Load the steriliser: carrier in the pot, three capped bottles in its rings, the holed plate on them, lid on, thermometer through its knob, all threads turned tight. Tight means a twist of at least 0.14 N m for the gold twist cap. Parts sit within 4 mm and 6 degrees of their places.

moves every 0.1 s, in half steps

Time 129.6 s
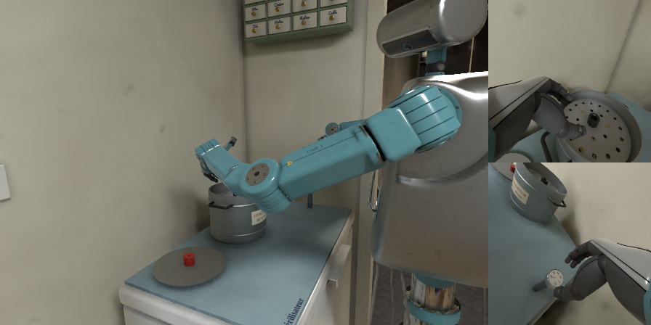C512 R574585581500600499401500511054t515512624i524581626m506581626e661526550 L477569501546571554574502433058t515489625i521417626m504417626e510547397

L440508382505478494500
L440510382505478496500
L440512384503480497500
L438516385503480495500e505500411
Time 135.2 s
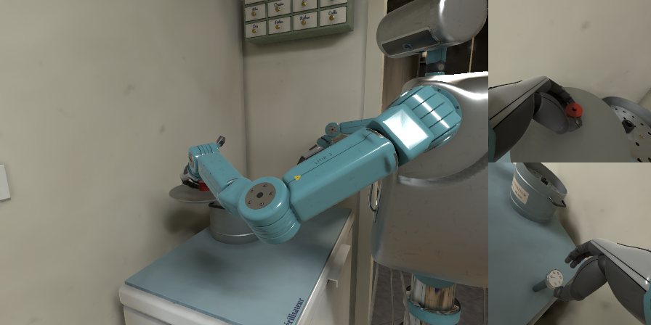C512 R574585581500600499401500511054t515512624i524581626m506581626e661526550 L467565481530566569592500460028t515475624i521433625m504432625e509551376

L567498614498500501500
L567502614496500501500
L567502612
L561502601499500502500
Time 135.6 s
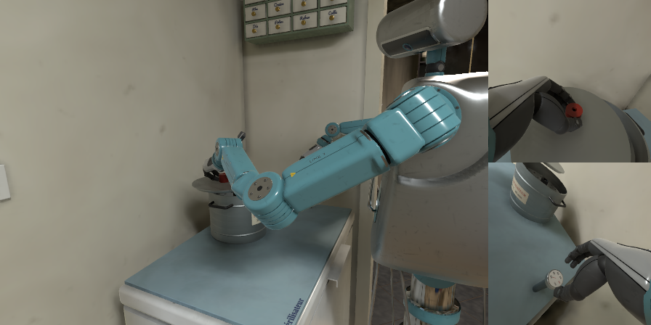C512 R574585581500600499401500511054t515512624i524581626m506581626e661526550 L481565505530568567592499460027t515475624i521433625m504432625e512553396

L553504586
L537506562499500502500e519492555
L526512538e512494534
L511514517
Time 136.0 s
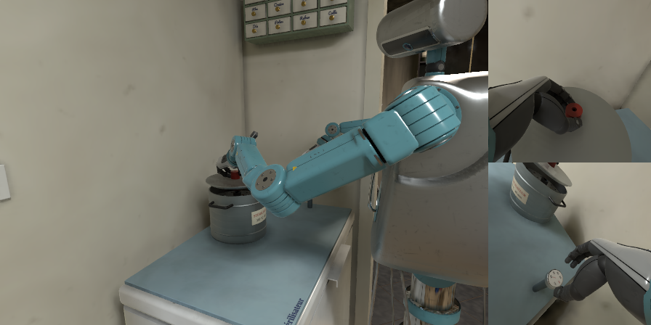C512 R574585581500600499401500511054t515512624i524581626m506581626e661526550 L489567519529569567592500460027t515475624i521433625m504433625e517552408

L506512507
L501506502
L500504500
hold
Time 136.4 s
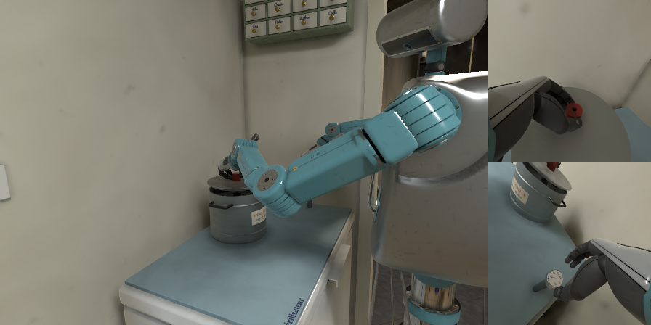C512 R574585581500600499401500511054t515512624i524581626m506581626e661526550 L490570520529569567592500460027t515475624i521433625m504433625e518552409

hold
hold
L499506498499500498500
L499516496
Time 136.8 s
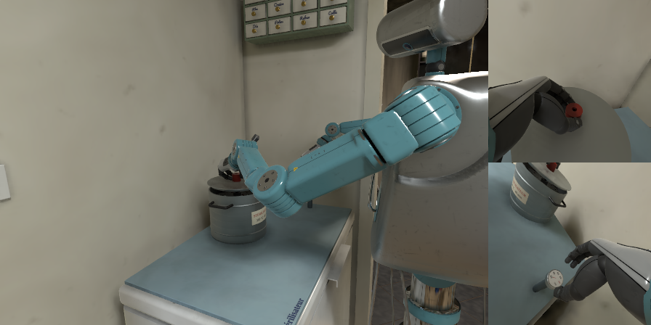C512 R574585581500600499401500511054t515512624i524581626m506581626e661526550 L490570520529569567592500460027t515475624i521433625m504433625e518553409

L499522496499500498500
L499520498
L500516500
L500512500
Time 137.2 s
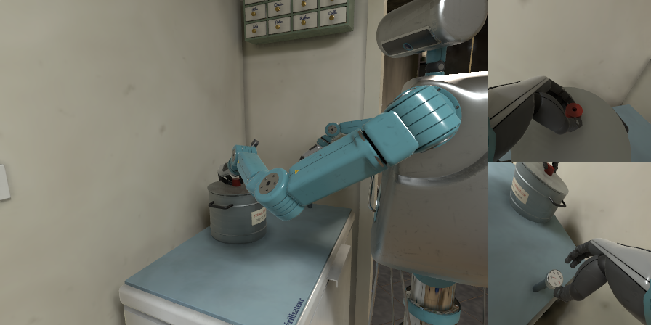C512 R574585581500600499401500511054t515512624i524581626m506581626e661526550 L490575520529569566592499460027t515475624i521433625m504433625e519554408

L500506500
L502502499
hold
hold
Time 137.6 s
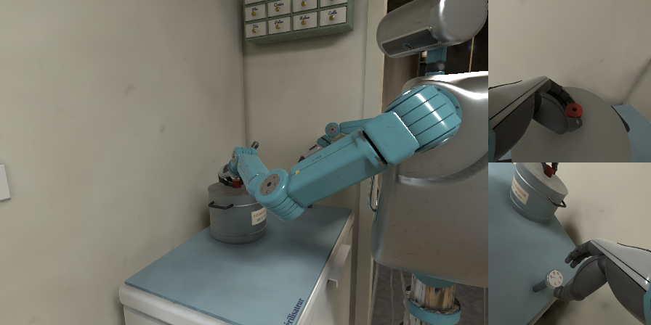C512 R574585581500600499401500511054t515512624i524581626m506581626e661526550 L490576520529569566592499460027t515475624i521433625m504433625e519555408

hold
L500502500t502486497i500509498m501505499
Lt499500500i500500501m500500501
Lt500501500i500499500m500499500
Lt500501500i500498500m499498500
Lt500501499i500498499m500498499
Lt500502500i500497500m500497500
Lt500508500i500492500m500490500
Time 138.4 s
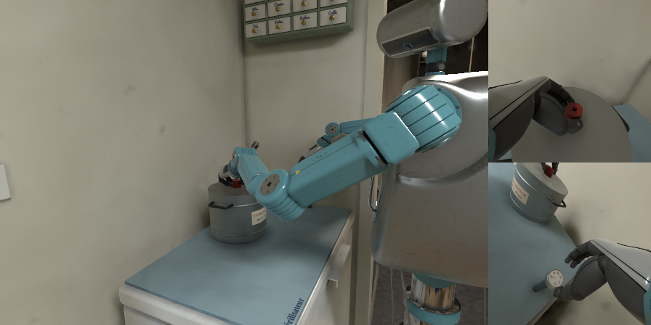C512 R574585581500600499401500511054t515512624i524581626m506581626e661526550 L490576520529569566592499460034t515478624i521429625m504430625e519555408

Lt500512500i500487500m500486500
Lm500483499
Li500494500m500486499
Lm500490499
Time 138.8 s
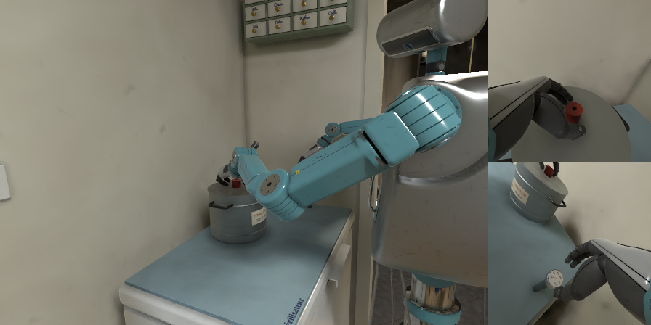C512 R574585581500600499401500511054t515512624i524581626m506581626e661526550 L490576520529569566592499460060t515489624i521417625m504412624e519555408

hold
R499510498 L495492491m500498500
R499528498 L489474476m500501501
R501540496502500499500 L483464457m500505501
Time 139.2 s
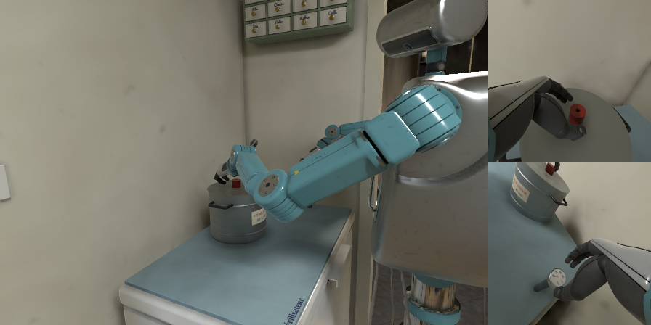C512 R574589581500600499401500511054t515512624i524581626m506581626e661527549 L488573516529569566592499460062t515490624i521417625m504410625e518555407

R501540498 L479468437m500507501
R499530498 L475478424
R500520500 L474484420e476498426
R500512500 L479490429
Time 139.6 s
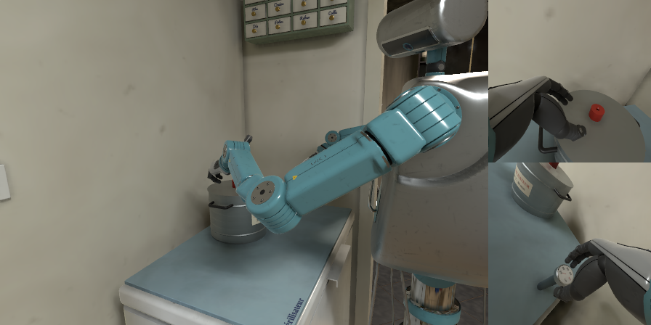C512 R574595581500600500401500511054t515512624i524581626m506581626e660529549 L483568501529569566592499461059t515490624i521417625m504416625e513555393

R500508500 L486494446
L490496466
L494498479
L497500489
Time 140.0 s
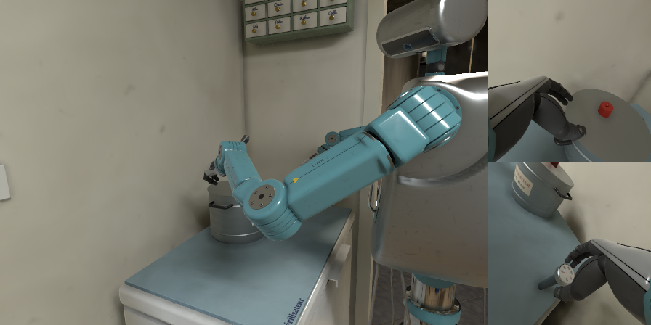C512 R574595581500600500401500511054t515512624i524581626m506581626e660530549 L481568494529569566592499460059t515490624i521417625m504416625e512554385

L498498494
hold
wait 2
Rt500503500i500497500m500497500
Rt500505500i500495500m500494500
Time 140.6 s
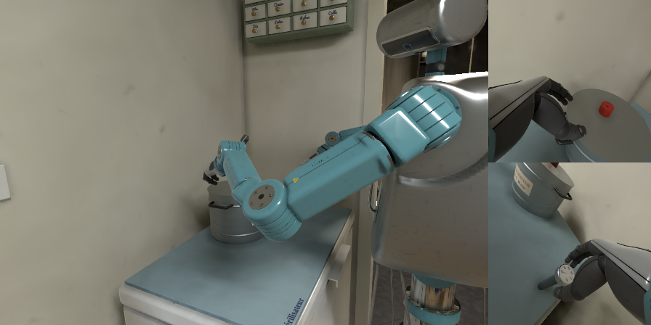C512 R574595581500600500401500511053t515513624i524581626m506581626e660530549 L481567493529569566592499460059t515490624i521417625m504416625e511554384

hold
Rt500505500i500495500m500494500
Rt500504500i500494500m500494500
Rt500504500i500494500m500494500
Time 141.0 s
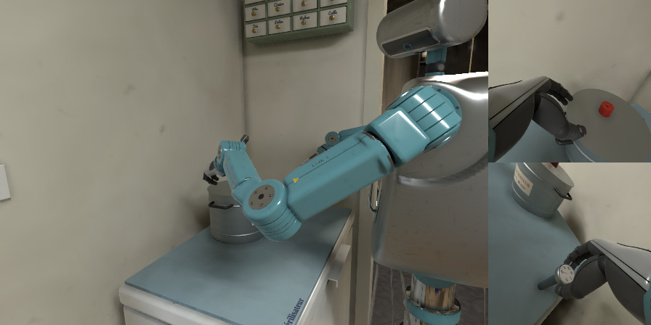C512 R574595581500600500401500511040t515518625i524574626m506573626e660530549 L481567493529569566592499460059t515490624i521417625m504416625e511554384

Rt500504500i500494500m500494500
Rt500499500i499494500m500497500
Rt501509498i499495499m500495498
Rt502520495i498492497m500491496
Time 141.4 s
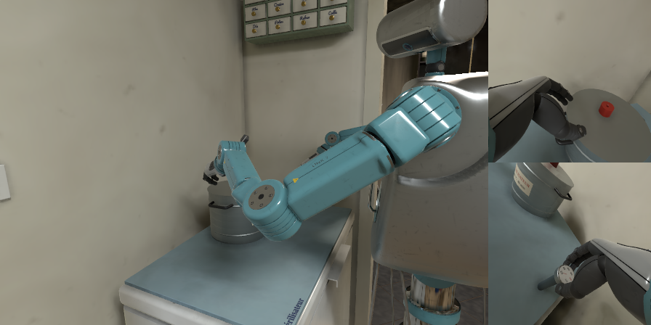C512 R574595581500600500401500511035t515519624i524570626m506569626e660530549 L481567493529569566592499460059t515490624i521417625m504416625e511554384

R502498499t503528492i498488496m499488495
R502478499e505484503
R500454500t502526493i499486497m500487496
R500430500
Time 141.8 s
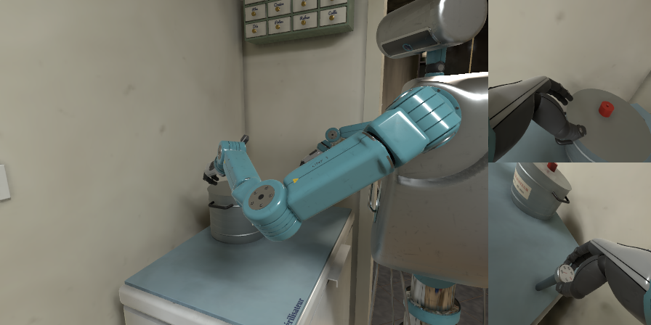C512 R574589581500600500401500511033t515521624i524570625m506569625e661527550 L481567494530569566592499460059t515490624i521417625m504416625e511554384

R500416500
R500408500
R500406500
R500406500
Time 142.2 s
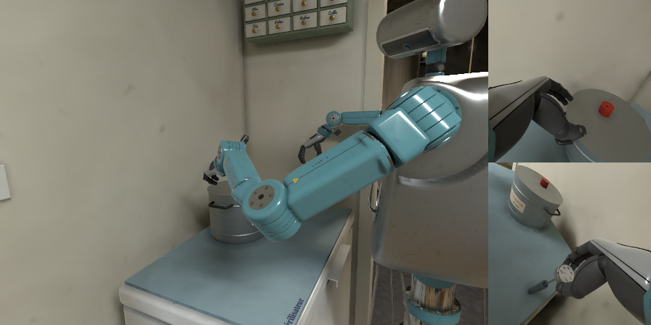C512 R574570581500600500401500511033t515521624i525570625m507569625e663522550 L481567494529569566592499460059t515490624i521417625m504416625e511554384

R500400500
R499390498
R494382495e485466505
R476384482
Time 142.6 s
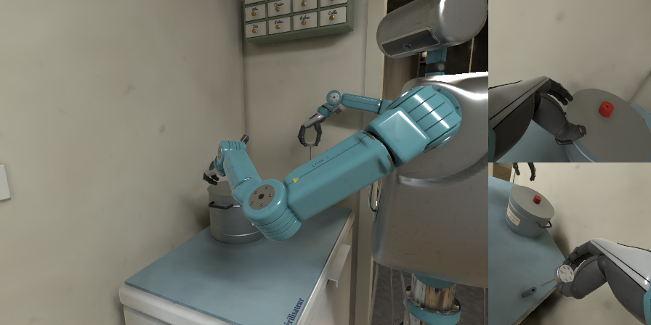C512 R573547580500600500401499511033t515521624i525570626m507569626e661517551 L481567494529569566592499460059t515490624i521417625m504416625e511554384

R452398466
R425436445
R405470432
R396494425
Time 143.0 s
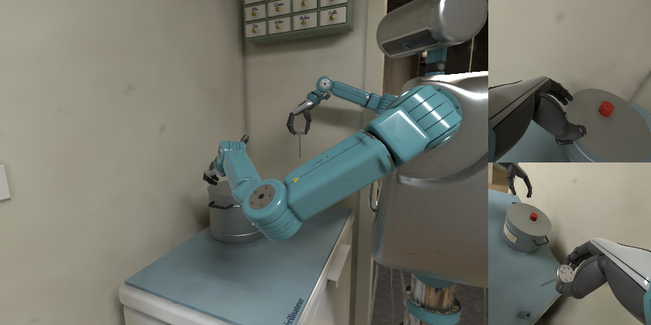C512 R557535568500600500401500511033t515521624i525570626m507569626e648512552 L481567493529569566592499460059t515490624i521417625m504416625e512554384

R396500425e420490497
R396502425
R396502425
R396504423
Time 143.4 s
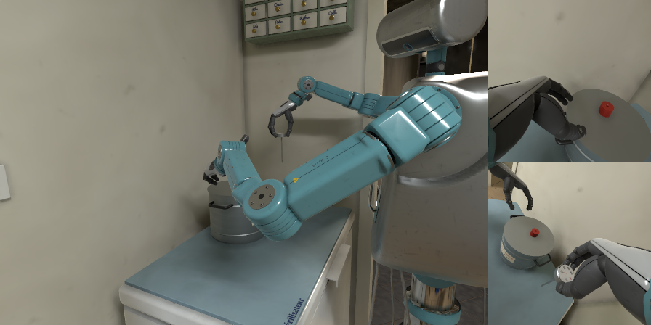C512 R535535552500600500401500511033t515521624i525570626m507569626e629511551 L481567494529569566592499460059t515490624i521417625m504416625e512554384

R396502425
R398502424
R398502424
R396502423e406486443
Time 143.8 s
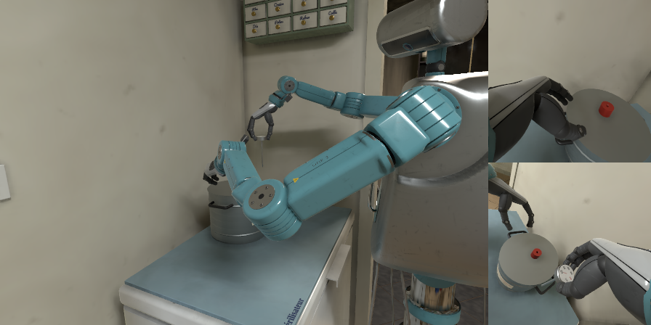C512 R513536536500600500401500511033t515521624i525570626m507569626e608509543 L481567494529569566592499460059t515490624i521417625m504416625e512554384

R398502424e405482432
R407502432e414484428
R420502442
R442506459
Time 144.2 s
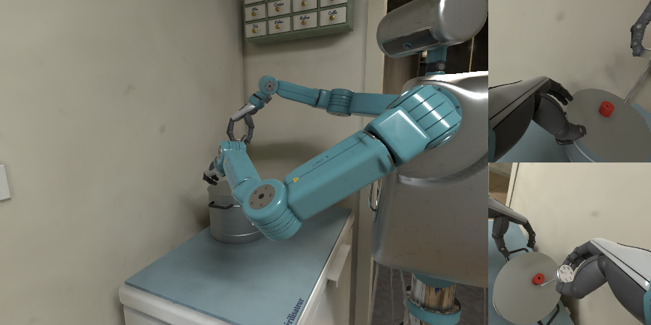C512 R495537522501600500401501511033t515521624i525570626m507569626e590506528 L481567493529569566592499460059t515490624i521417625m504416625e512554384

R460510472 L500500500
R481512487
R493512496
R498510501
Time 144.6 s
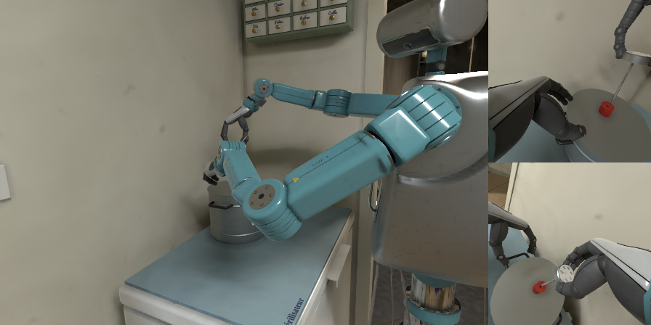C512 R491539520500600500401500511033t515521624i525570626m507569626e585506522 L481567493529569566592499460059t515490624i521417625m504416625e512554384

R500506500
hold
hold
R499508502
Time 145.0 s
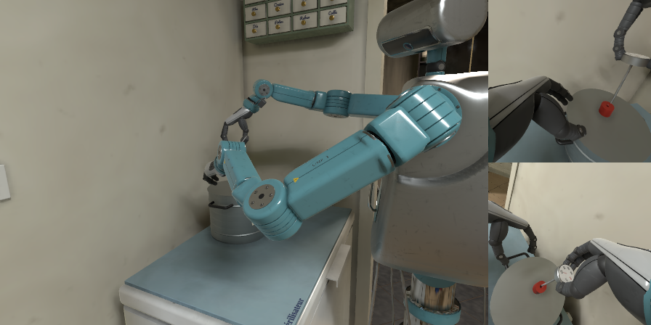C512 R491540520500600500401500511033t515521624i525570626m507569626e585507522 L481567493529569566592499460059t515490624i521417625m504416625e512554384

R495514506501500502500
R494518508
R496518507
R497520503
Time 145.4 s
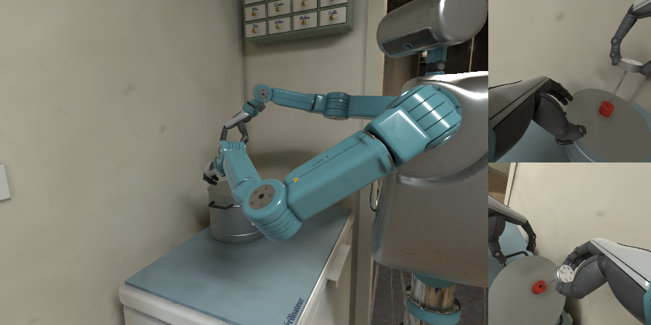C512 R490543521499600500401499511033t515521624i525570626m507569626e585509522 L481567493529569566592499460059t515490624i521417625m504416625e512554384

R498520501
R500516500
R500514500
R500510500
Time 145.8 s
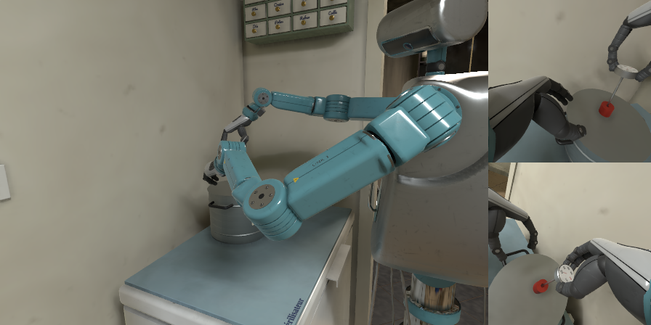C512 R490547521499600500401499511033t515521624i525570626m507569626e585511522 L481567493529569566592499460059t515490624i521417625m504416625e512554384

R500506500
hold
hold
hold
R500520500
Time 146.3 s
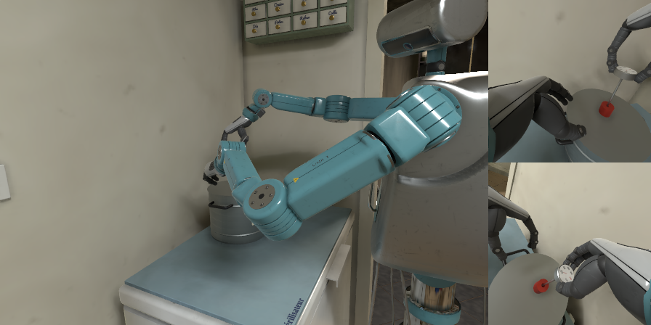C512 R490547521499600500401499511033t515521624i525570626m507569626e585511523 L481567493529569566592499460059t515490624i521417625m504416625e512554384

R500542500
R500558500
R500560500
R502562499e504526505
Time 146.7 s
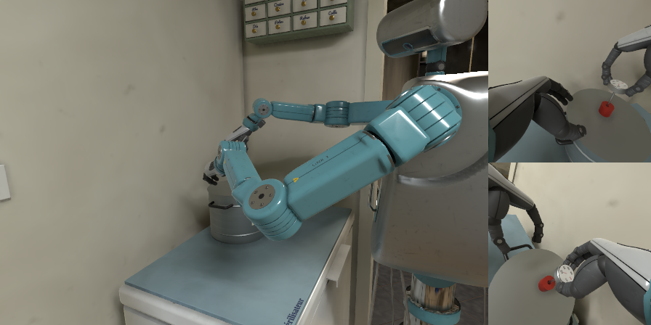C512 R490558521499600500401499511033t515521624i525570626m507569626e586517523 L481568493529569566592499460059t515490624i521417625m504416625e512554384

R500560500
R500552500
R500540500
R502528499
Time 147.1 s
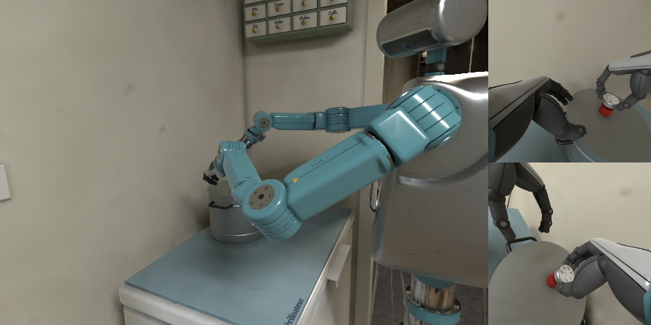C512 R490569521499600500401499511033t515521624i525570626m507569626e586522523 L481567493529569566592499460059t515490624i521417625m504416625e511554384

R500518500
R500510500
R500506500
hold
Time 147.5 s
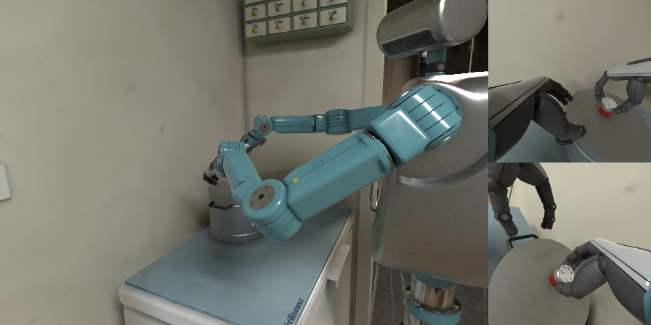C512 R490571521499600500401499511033t515521624i525570626m507569626e586524523 L481567493529569566592499460059t515490624i521417625m504416625e511554384

hold
Rt501513498i499493499m499493498
Rt501500500i500499500m500499500
Rt500499500i500501500m500501500
Rt500499500i500502500m500502500
Rt500499500i500503500m500503500
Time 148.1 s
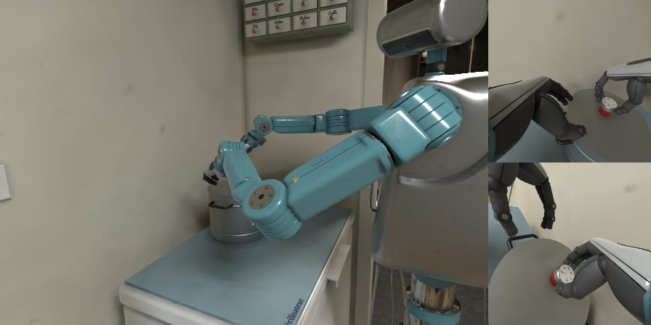C512 R490571521499600500401499511038t515518624i525572626m507571626e586524523 L481567493529569566592499460059t515490624i521417625m504416625e511554384

Rt500498500i500503500m500503500
Rt500492500i499509500m500509500
Rt500488500i499513500m500513500
Rt500492500i499510500
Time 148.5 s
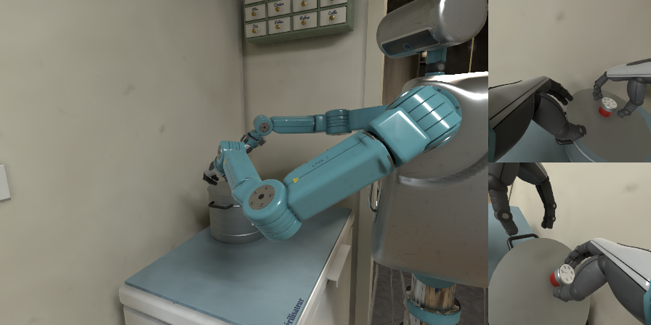C512 R490572521499600500401499511057t515510624i524582626m507582626e587524523 L481567493529569566592499460059t515490624i521417625m504416625e511554384

hold
hold
hold
R500486500 L498494492
R502460499 L492480481
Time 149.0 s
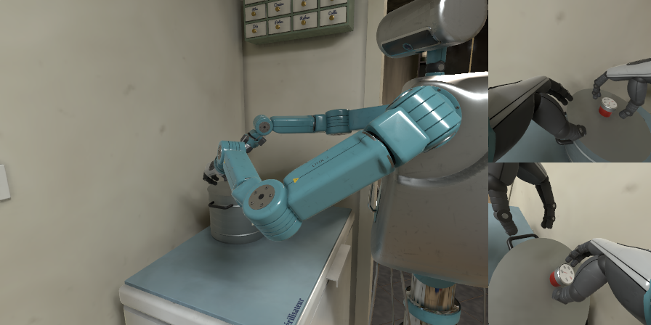C512 R490571521499600500401499511062t515508624i524585626m507585626e587523523 L481567493529569566592499460059t515490624i521417625m504416625e511554384

R515444502502500508500 L488470472
R538446501504500520500 L487468470
R557456502502500529500 L490472472
R576466502503498537500 L491476478
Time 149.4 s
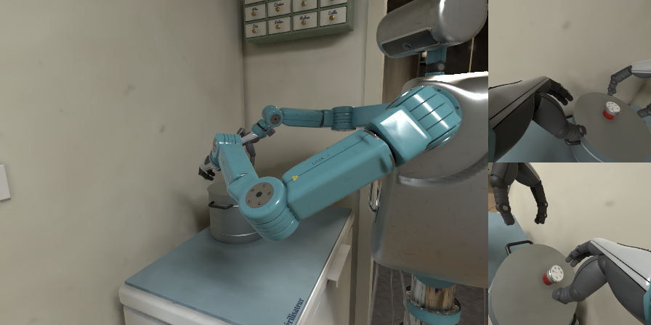C512 R496560522487599503402487511062t515508624i524585626m507585626e597522534 L479561487529569566592499460059t515490624i521417625m504416625e510552379

R588474501505498544500e623528576 L490480480
R585482498504498543500e617532557 L494484485
R570488496502498535500 L495490491
R547492496501498525500 L496494495
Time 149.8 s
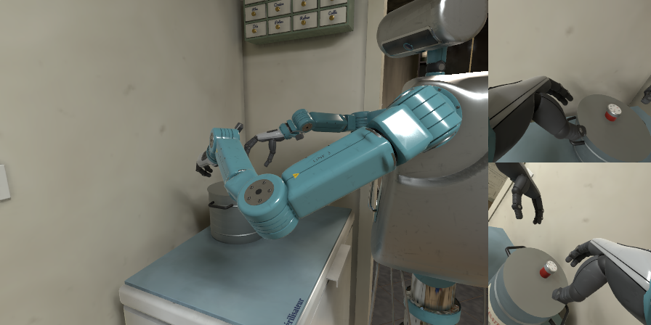C512 R512555522458591506410458509062t515508624i524585626m507585626e620528547 L477557484529569566592499460059t515490624i521417625m504416625e509550377

R529496498500500515500 L497498497
R514498498500500506500
R508500500
R502500499501500502500
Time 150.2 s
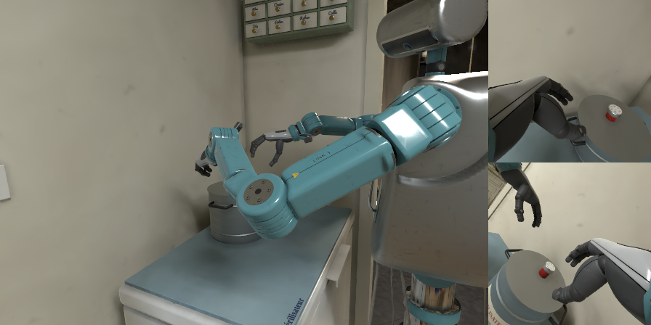C512 R516554522452588506413452509062t515508624i524585626m507585626e626531548 L477557483529569566592499460059t515490624i521417625m504416625e509549377

hold
hold
R500500500
hold
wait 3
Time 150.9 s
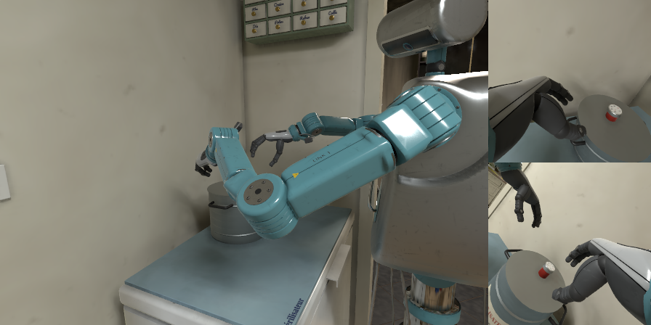C512 R516554522452587506413451509062t515508624i524585626m507585626e626531548 L477557484529569566592499460059t515490624i521417625m504416625e509550377

hold
hold
hold
hold
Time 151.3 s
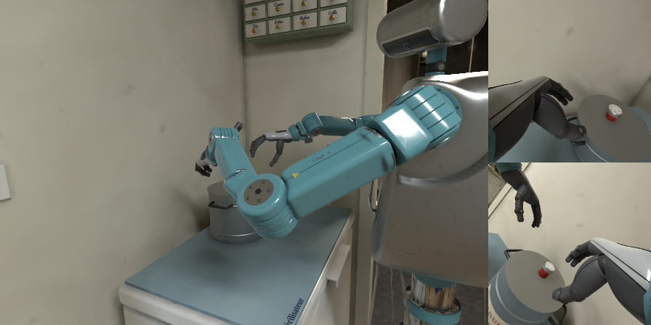C512 R516554522452587506413451509062t515508624i524585626m507585626e626531548 L477557484529569566592499460059t515490624i521417625m504416625e509550377

hold
hold
hold
hold
